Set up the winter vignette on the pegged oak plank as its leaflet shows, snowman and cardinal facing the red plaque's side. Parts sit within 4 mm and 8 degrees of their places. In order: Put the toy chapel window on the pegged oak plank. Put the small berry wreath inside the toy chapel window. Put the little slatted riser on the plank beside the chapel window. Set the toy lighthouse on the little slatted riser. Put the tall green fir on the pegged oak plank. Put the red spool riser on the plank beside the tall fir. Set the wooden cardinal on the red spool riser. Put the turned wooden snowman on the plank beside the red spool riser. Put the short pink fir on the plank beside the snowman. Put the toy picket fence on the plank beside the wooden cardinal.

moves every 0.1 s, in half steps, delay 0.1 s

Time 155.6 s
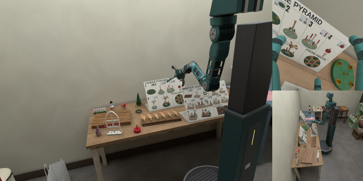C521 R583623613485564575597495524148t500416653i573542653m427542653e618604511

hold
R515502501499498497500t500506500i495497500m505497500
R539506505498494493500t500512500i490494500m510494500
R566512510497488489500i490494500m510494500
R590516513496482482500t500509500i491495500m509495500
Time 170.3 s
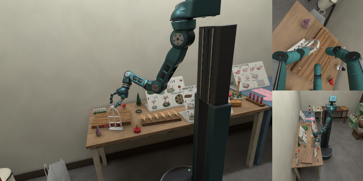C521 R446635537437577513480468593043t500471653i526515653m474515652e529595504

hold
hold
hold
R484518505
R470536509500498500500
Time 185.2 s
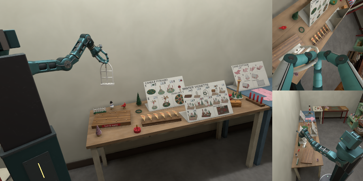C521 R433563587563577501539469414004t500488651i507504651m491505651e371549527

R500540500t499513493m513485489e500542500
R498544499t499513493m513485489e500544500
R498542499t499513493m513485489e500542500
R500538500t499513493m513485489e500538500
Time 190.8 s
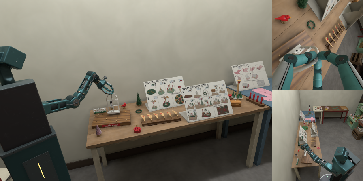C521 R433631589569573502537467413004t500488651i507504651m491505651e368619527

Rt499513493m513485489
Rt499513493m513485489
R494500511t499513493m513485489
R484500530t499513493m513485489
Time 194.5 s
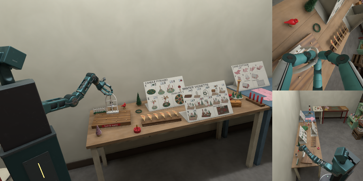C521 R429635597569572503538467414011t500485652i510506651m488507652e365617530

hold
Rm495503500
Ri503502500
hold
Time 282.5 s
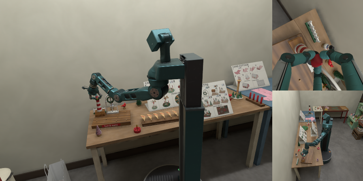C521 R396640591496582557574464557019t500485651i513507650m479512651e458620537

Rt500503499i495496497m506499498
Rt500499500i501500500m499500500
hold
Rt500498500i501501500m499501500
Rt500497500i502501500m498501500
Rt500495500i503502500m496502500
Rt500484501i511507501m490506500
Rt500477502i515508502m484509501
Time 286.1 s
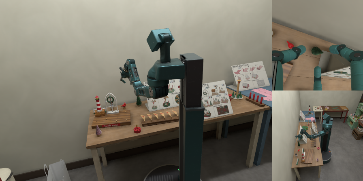C521 R476624635514587547599488494062t500461652i534520653m466520652e501623568

R560588532477532502500
R533610519479528501500
R512618508482524500500
R504614504485520499500
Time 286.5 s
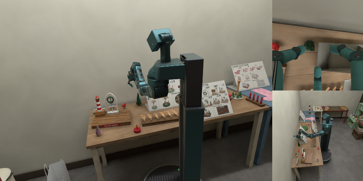C521 R488645641521594528596486474062t500461652i534520653m466520652e506628568

R504594504491512500500
R506568505497506501500
R505536503
R500510500500500500500
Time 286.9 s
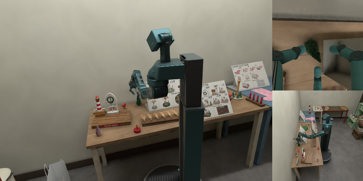C521 R489663642523595520593484467062t500461652i534520653m466520652e507633566

hold
hold
R500500500
hold
R499510497
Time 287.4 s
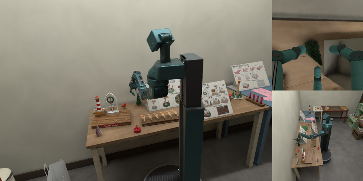C521 R489663642523595520593484467062t500461652i534520653m466520652e507633566

R496530489
R496542489
R500542496502500501500
R504534500t500505500i495497500m504498500
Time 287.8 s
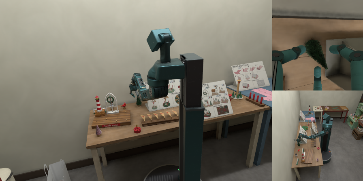C521 R489669640523595520593484467062t500461652i534520653m466520652e507638563

R505526503
R504514502m504498500
R502506501i497498499m503498499
Rt500506499i492495498m508495498
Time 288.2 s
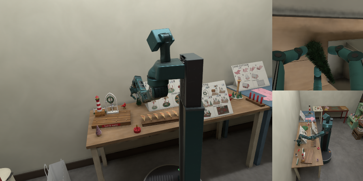C521 R490674640523595521593485467052t500466652i529517653m470517652e508639562

Rt500501500i498499500m502499500
Rt500505499i494497499m505497499
Rt500503501i499499501m501500501
Ri497498501m502499501
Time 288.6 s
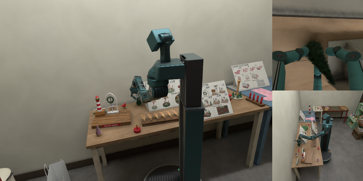C521 R490674640523595521593485467042t500469652i524514652m475515651e508639562

Rt500503501i497499501m502499501
Rt500505500i496498500m503498500
Rt500506500i495497500m504498500
Rt500506500m504498500
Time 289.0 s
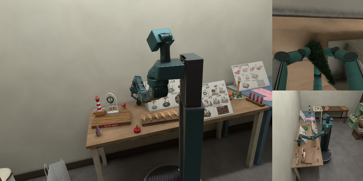C521 R490674640523595521593485467035t500474653i521512653m477513652e508639562

Rt500502499i497498499m502499499
Rt500507497i491495495m509495496
Rt500511495i485491492m515492493
Rt500513494i484491491m516491492
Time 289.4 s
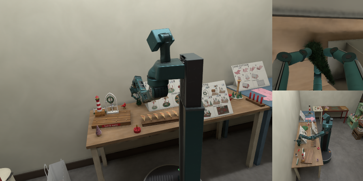C521 R490674640523595521593485467032t500476653i520512653m478513652e508639562

hold
hold
R497480496
R493460492503498499500
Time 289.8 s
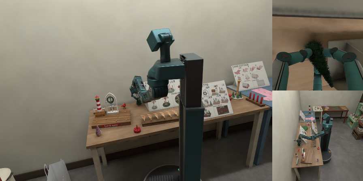C521 R490674640523595521593485467030t500477652i519511652m479512652e508639562

R486448479510494498500
R478448467520490496500
R475458461532486503500
R475468461538482508500
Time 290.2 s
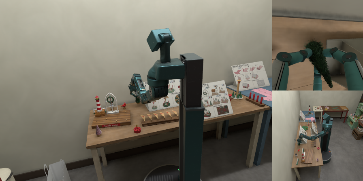C521 R486663636522592532595487471030t500477652i519511652m479512652e506646557

R478476460538480512500
R478480462530482515500
R487488476517490511500
hold
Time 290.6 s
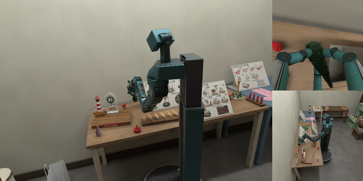C521 R481658628508582556598503482030t500477652i519511652m479512652e508658547

hold
hold
hold
R499492497e500492500
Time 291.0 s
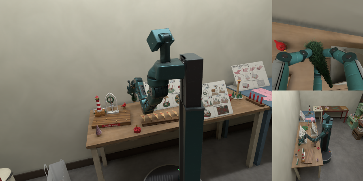C521 R481658628507582557598503482030t500477652i519511652m479512652e508658547

R498478499e500478500
R500462500e500464500
R500452500e501456503
R500446500e500452504
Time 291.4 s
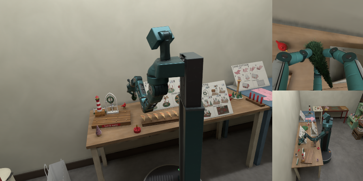C521 R481652628508582557598503482030t500477652i519511652m479512652e508651548

R500452500e501454503
R500456500e502456501
R500456500e502458501
R500458500i485492493m516491492e500460500
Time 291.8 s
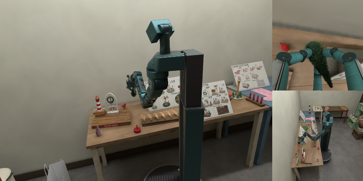C521 R481642628507582557598503482030t500477652i519511652m479512652e508641548

R501460498e501462498
R501462498e501462498
R500462500e501462498
R500470500e503464495
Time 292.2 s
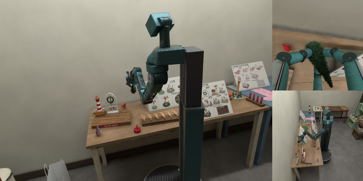C521 R481633628507582557598503482030t500477652i519511652m479512652e508633548

R500482500e504476493
hold
hold
hold
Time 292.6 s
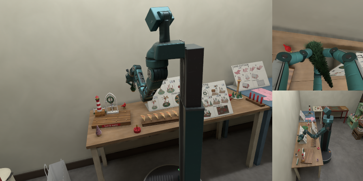C521 R481630628507582557598503482030t500477652i519511652m479512652e508630547

hold
R498500495500498500500
R490512475495496497500
R479526452488492492500i485493493
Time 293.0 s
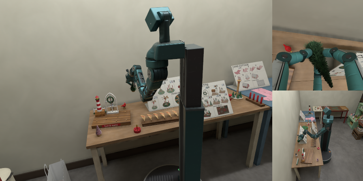C521 R480630627507582557598503483030t500477652i519511652m479512652e508630546

R467542428479482488500i485493493
R460554411471474486500i485493493
R458560405467472486500i485493493
R458562405466470488500i485493493
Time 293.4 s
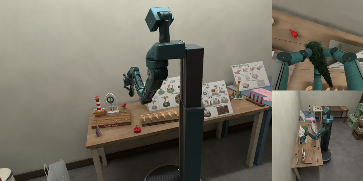C521 R473640611508590543600493498030t500477652i519511652m479512652e504634541

R461566412469472491500i485493493
R466568420476478495500i485493493
R476564441485488499500i485493493
R486552464i485493493
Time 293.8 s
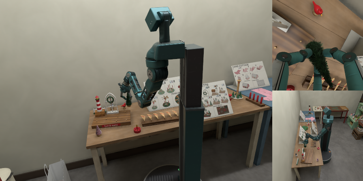C521 R465655592507596526598488518030t500477652i519511652m479512652e503639533

R495528484i485493493
R497508496i485493493
Ri485493493
Ri485493493
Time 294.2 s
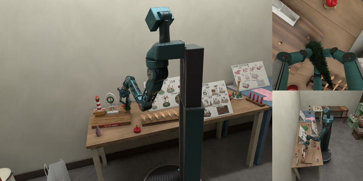C521 R464660589506597525598489518030t500477652i519511652m479512652e504641530

R496500503i485493493
R481502511i485493493
R463504520501500498500i485493493
R462504522i485493493
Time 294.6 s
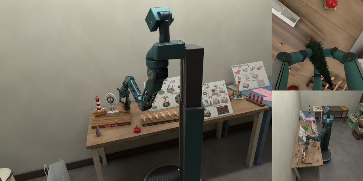C521 R461661591507597525598489518030t500477652i519511652m479512652e501639532

R470504516i485493493
R485502508500500500500i485493493
R496500503i485493493
Ri485493493
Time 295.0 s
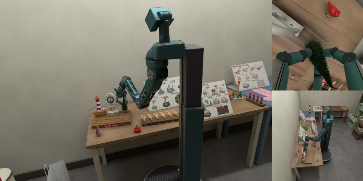C521 R456662594508597525598488518030t500477652i519511652m479512652e499637534

R500500500i485493493
Ri485493493
R498502499i485493493
R499504497i485493493
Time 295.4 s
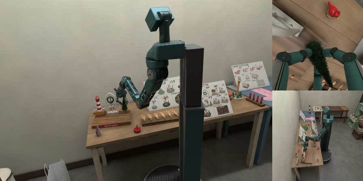C521 R456662594507596525598488518030t500477652i519511652m479512652e499637534

R501508498i485494493
R501510498i485494493
R500512500i485494493
R500512500i485494493
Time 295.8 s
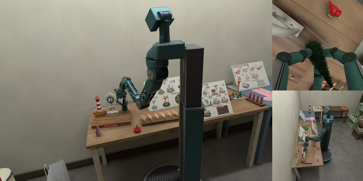C521 R456664593507596525598488518030t500477652i519511652m479512652e500638533

R500510500i485494493
R500510500i485494493
R500508500i485494493
Ri484494493
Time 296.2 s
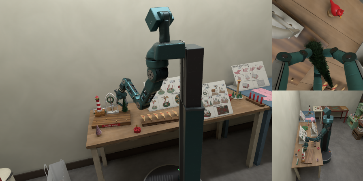C521 R456666594507596525598488518030t500477652i519511652m479512651e500638532

Ri484494493m516492492
Ri484494493
Ri484494493
R500500500i484494493
Ri484494493
Ri484494493
Ri484494493
R500500500i484494493
Ri484494493m516492492
Ri484494493m516492492
Ri484494493m516492492
Rt500509496i488495495m512494494
Rt500503499i496498499m504498499
Rt500499500i501500500m499500500
Rt500499500i501501500
Rt500498500i501501500m499501500
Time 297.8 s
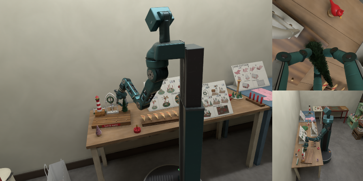C521 R456665594507596525598488518034t500475652i521512652m477513652e500638532

Rt500498500i502501500m498501500
Rt500494500i506503500m495503500
Rt500492500i508504500m492505500
Rm494503500
Rm497501500
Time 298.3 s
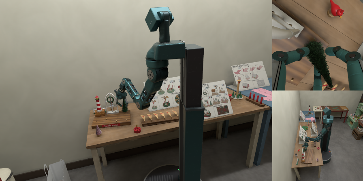C521 R456666594507596525598488518049t500467652i528516652m471517652e500638532

hold
hold
R498478495
R494452490501498498500t500496500i503502500m498501500
R487422491510492498500t500493500i506504500m495503500
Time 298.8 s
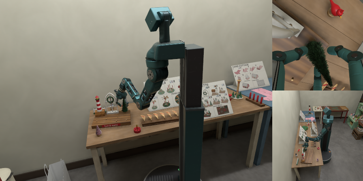C521 R456662593507596525598488518051t500466652i529517652m470517652e499637533

R479406496521484495500
R472402506534474495500
R469406514545466495500
R469414518547462499500
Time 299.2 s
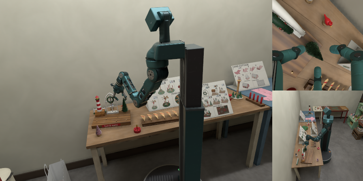C521 R451643594505590544594480529064t500459652i535520652m465520652e492633535

R471418519548462502500
R471418522547462508500
R470416521546462512500
R471420522537470512500
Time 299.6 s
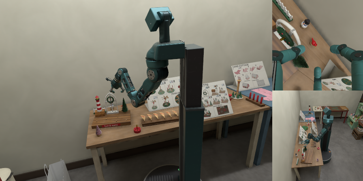C521 R444624599486569571583470546065t500459652i535520652m465520652e491632535

R475432519529478510500
R486460511515488505500
R494486504
hold
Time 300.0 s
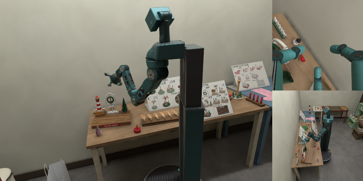C521 R439612602472554579578466552065t500459652i535520652m465520652e490630537

hold
hold
hold
B498500501
B491500502
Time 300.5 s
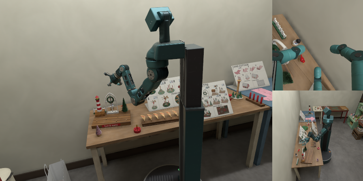C521 R439612602472555579578466552065t500459652i535520652m465520652e491630537

B481500504
B471500507
B462500509
B454500511
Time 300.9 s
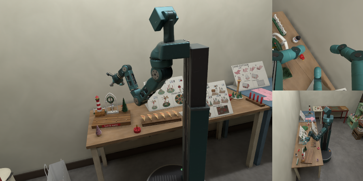C521 R446612600471555579578466553065t500459652i535520652m465520652e497630536

B447499513
B441499514
B436499514
B432499514
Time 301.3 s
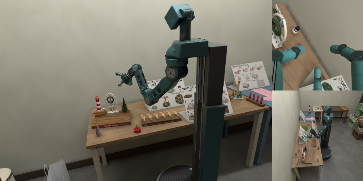C521 R468612594468555577575466556065t500459652i535520652m465520652e524630532

B430499516
B430499515
B431499515
B433499515
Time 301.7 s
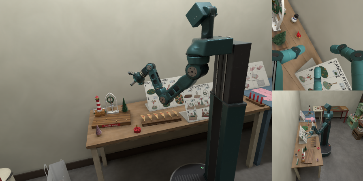C521 R494612589464555576573466559065t500459652i535520652m465520652e552630530

B437499514
B442499513
B449499511
B457499509
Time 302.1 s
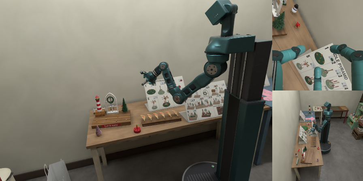C521 R515612585461554574570466562065t500459652i535520652m465520652e575630529

B465500507
B474500505
B484500504
B493500502
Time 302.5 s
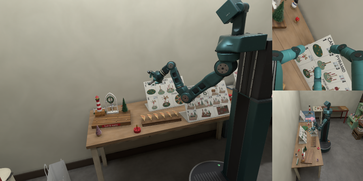C521 R526612584459554573569466564065t500459652i535520652m465520652e586630528

B494500495
B487500486
B476500475
R512494504 B466501464
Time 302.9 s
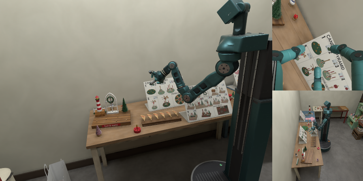C521 R532613588462555575571465561065t500459652i535520652m465520652e593630531

B457502454
R508498503 B449502447
B443503442
B437504435
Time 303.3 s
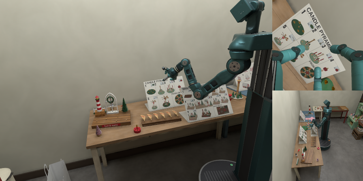C521 R571612606474555580580466550065t500459652i535520652m465520652e621630539

B434504431
R507496499 B432504431
B430505429
B430505428
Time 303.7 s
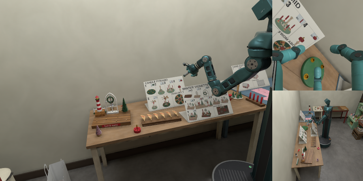C521 R627612619491555583588466532065t500459652i535520652m465520652e661630544

B433504432
B437504437
B442504441
B448503447
